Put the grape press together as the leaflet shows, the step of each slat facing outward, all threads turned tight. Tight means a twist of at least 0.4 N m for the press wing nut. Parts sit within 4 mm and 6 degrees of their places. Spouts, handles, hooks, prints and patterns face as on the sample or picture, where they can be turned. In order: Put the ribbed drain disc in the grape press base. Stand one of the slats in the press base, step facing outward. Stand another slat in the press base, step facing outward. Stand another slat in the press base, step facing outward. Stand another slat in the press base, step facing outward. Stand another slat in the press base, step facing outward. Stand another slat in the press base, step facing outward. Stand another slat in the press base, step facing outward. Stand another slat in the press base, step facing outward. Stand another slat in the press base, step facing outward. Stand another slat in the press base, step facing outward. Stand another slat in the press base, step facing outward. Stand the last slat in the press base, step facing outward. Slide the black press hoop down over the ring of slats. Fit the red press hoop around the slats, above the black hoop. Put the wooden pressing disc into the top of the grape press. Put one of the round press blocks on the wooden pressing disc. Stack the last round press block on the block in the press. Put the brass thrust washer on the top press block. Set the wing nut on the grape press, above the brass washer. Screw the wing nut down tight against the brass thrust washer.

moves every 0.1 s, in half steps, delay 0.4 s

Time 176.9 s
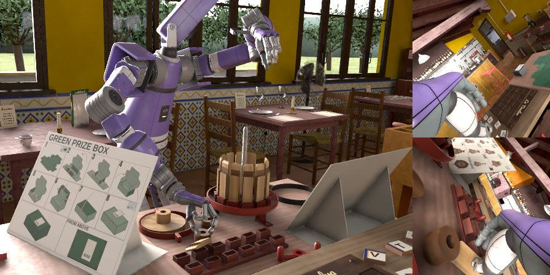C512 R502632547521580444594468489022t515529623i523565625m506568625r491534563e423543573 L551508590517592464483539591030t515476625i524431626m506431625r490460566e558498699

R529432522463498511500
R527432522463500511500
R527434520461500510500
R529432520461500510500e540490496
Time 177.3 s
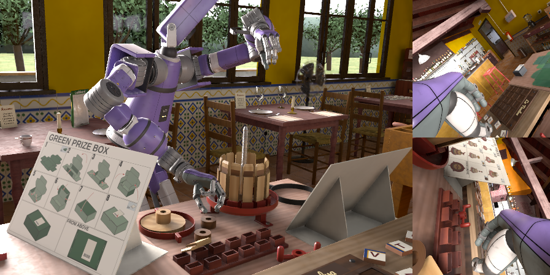C512 R507615550516566426596473497022t515529623i523565625m506568625r491534563e422538572 L551508590517592464483539591030t515476625i524431626m506431625r490460566e558498699

R529432520463500511500e544486498
R529432520463500511500e540488500
R529434518463500509500e540490500
R527436518463500511500e543488502
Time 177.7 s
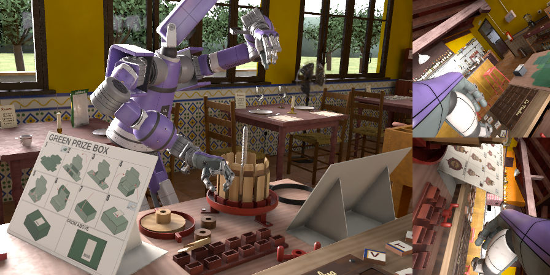C512 R513599554512544411598481504022t515529623i523565625m506568625r491534563e428536571 L551508590517592464483539591030t515476625i524431626m506431625r490460566e558498699

R529434518463500511500e541486502
R529430518463500509500
R527434518461500512500e529496504
R527434516461500512500e525496504
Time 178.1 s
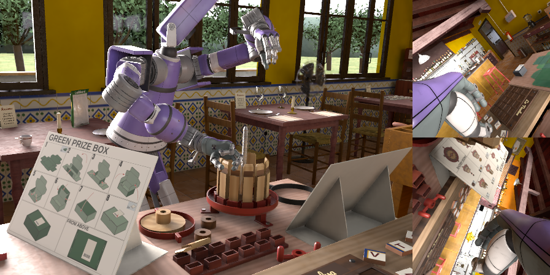C512 R519584558509519402599491508022t515529623i523565625m506568625r491534563e437533571 L551508590517592464483539591030t515476625i524431626m506431625r490460566e558498699

R529434516463500509500
R531436518463498509500
R533448521463498511500e529498506
R540460525463498511500e534506509
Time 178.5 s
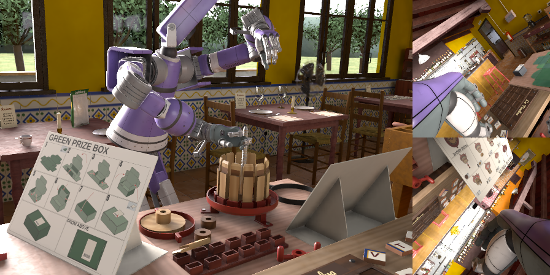C512 R525568562509492401600502509022t515529623i523565625m506568625r491534563e444531571 L551508590517592464483539591030t515476625i524431626m506431625r490460566e558498699

R547478530463496511500e544506514
R549490531467494511500e547500515
R540502527477494509500e540502514
R529504516485496506500
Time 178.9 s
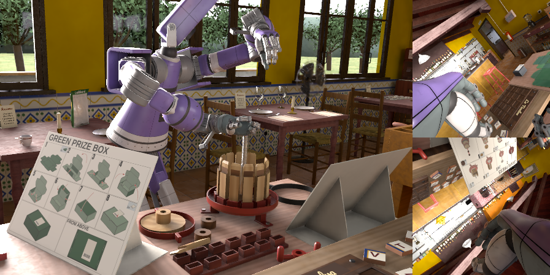C512 R533554566512465407599513507022t515529623i523565625m506568625r491534563e450529572 L551508590517592464483539591030t515476625i524431626m506431625r490460566e558498699

R516504510
hold
hold
hold
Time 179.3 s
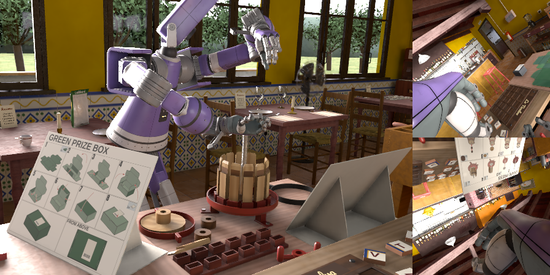C512 R542552572518448417597521507022t515529623i523565625m506568625r491534563e459530575 L551508590517592464483539591030t515476625i524431626m506431625r490460566e558498699

hold
hold
R498502498
hold
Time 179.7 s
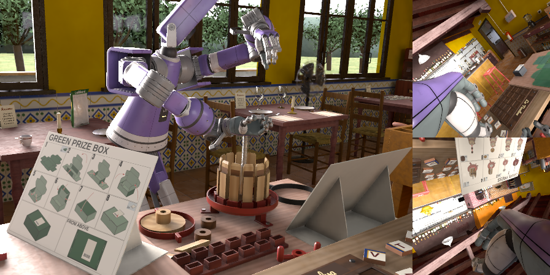C512 R544552573519446418597523507022t515529623i523565625m506568625r491534563e462530576 L551508590517592464483539591030t515476625i524431626m506431625r490460566e558498699

hold
hold
L494508501497498496500
L486516500495496493500
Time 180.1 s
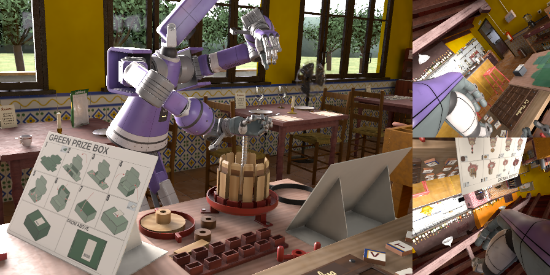C512 R543552573519446418597523507022t515529623i523565625m506568625r491534563e461530576 L551508590517592464483539591030t515476625i524431626m506431625r490460566e558498699

L474530500492492487500
L466538501490488483500
L474528500490492487500
hold
hold
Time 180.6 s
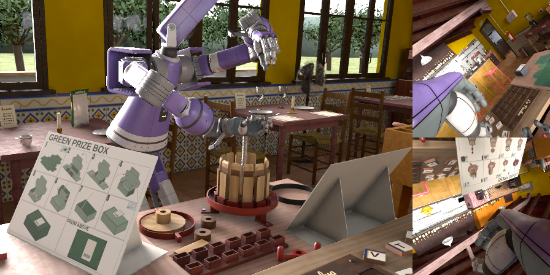C512 R543552573519446418597523507022t515529623i523565625m506568625r491534563e461530576 L550510590520590462483541590030t515476625i524431626m506431625r490460566e558499699

hold
L488516500497494494500t500496500i500504500m500503500
L475532497492490489500t500494500i500506500m500505500
R498500500 L480538491493494491500t500494500i500506500m500505500
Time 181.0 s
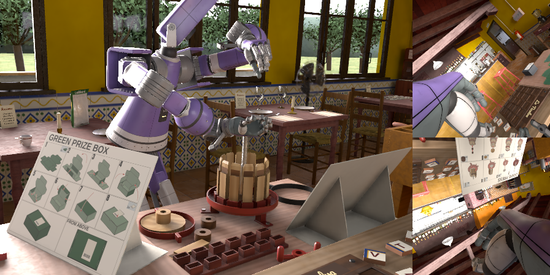C512 R543552573519446418597523507022t515529623i523565625m506568625r491534563e461530576 L545515590530586458482548586030t515476625i524431626m506431625r490460566e559501699

L492534485t500495500i500506500m500505500
L498530484t500495500i500506500m500505500
L500522486t500495500i500506500m500505500
L501514492t500495500i500506500m500505500
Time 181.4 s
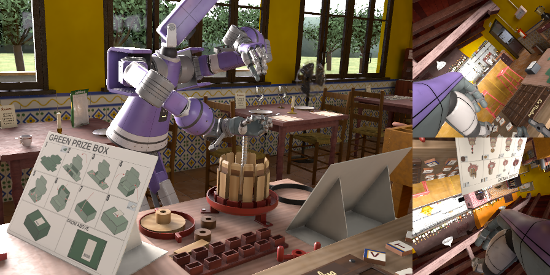C512 R543552573519446418597523507022t515529623i523565625m506568625r491534563e461530576 L543518590535583457481551584024t515472625i524434626m506434625r490460566e558502697

Lt500495500i500506500m500505500
Lt500495500i500506500m500505500
Lt500494500m500505500
Lt500495499i499505499m500503499
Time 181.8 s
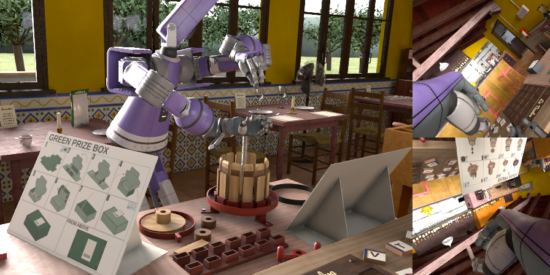C512 R543552573519446418597523507022t515529623i523565625m506568625r491534563e461530576 L542524587536582456481553583010t515466625i524442626m506440626r490460566e558506694

Lt501482493i498510496m500509496r500500498
Lt503470485i496515493m499514492r500500497
Lt503476489i496512494m499511494r500500497
Lt502482492i496508496m499507496r500506500
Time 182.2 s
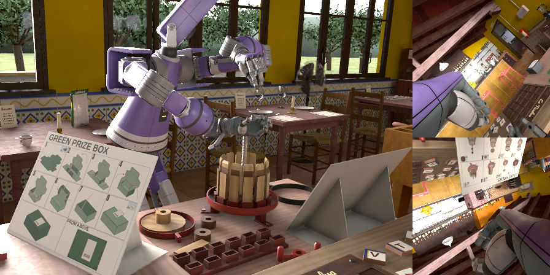C512 R543552573519446418597523507022t515529623i523565625m506568625r491534563e461530576 L542525587536582456481553583000t515460625i524448626m506446626r490460566e558507694

Lr500505500
Lr501505501
Lr501502501
hold
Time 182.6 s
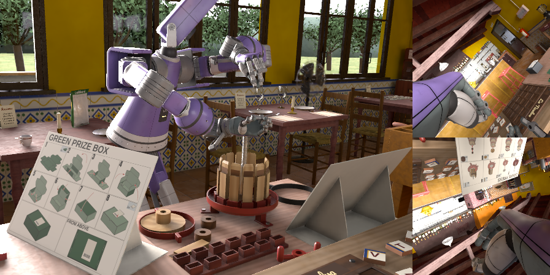C512 R543552573519446418597523507022t515529623i523565625m506568625r491534563e461530576 L542525587536582456481553583000t515454623i525451625m506450624r490460563e558507694

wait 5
Rt500490502i500509501m500506501r499505501
R500502502t500485502i500515501m500512501e494510499
Rt500485501i500515500m500513500r499504502e490516497
R498502502m500508500r500502502
Rr500501502
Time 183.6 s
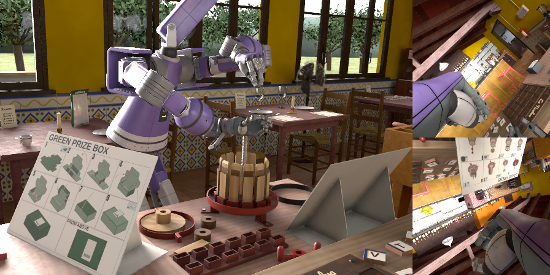C512 R543552573519446418597523507022t515529623i523565625m506568625r491534563e461530576 L542525587536582456481553583000t515454623i524450625m505450624r491466565e558507694

R500502502t500498500
R500502502
R499504504
R496510515
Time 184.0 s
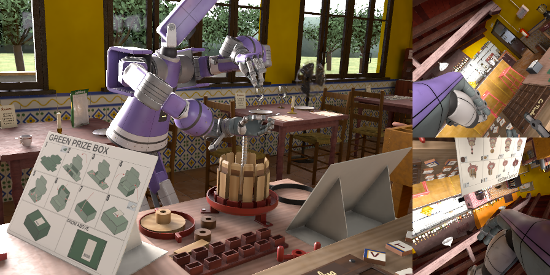C512 R543552573519446418597523508053t515514625i523581625m506581625r490540565e460532576 L542525587536582456481553583000t515454623i524450625m505450624r491466565e558507694

R492518527
R482524545504500499500e505532509
R472526555510500499500e497548508
R465510539526506498500e488534502
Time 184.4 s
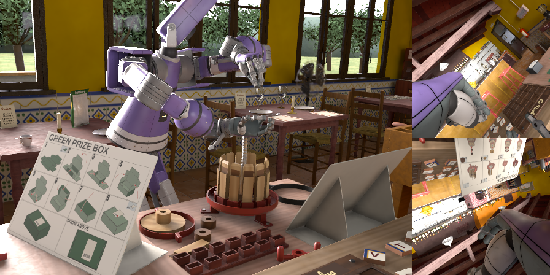C512 R543553574519446418597523507055t515512625i523582625m506582625r490540566e460533576 L542525587536582456481553583000t515454623i524450625m505450624r491466565e558507694

R462492518542510498500e481510495
R460476502548510497500e474490488
R455474496550510497500e467486485
R457472494548510497500
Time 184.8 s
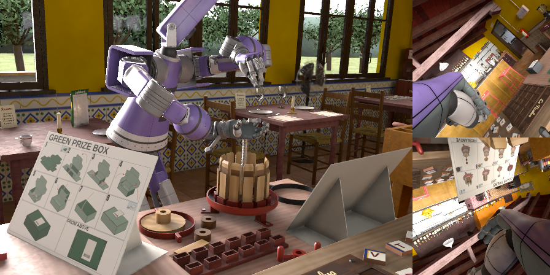C512 R539558583519449416597522508055t515512625i523582625m506582625r490540566e461539577 L542525587536582456481553583000t515454623i524450625m505450624r491466565e558506694

R457470494548510495500
R457470494548510497500
R456470492548510497500
R458472490548512497500e460464486
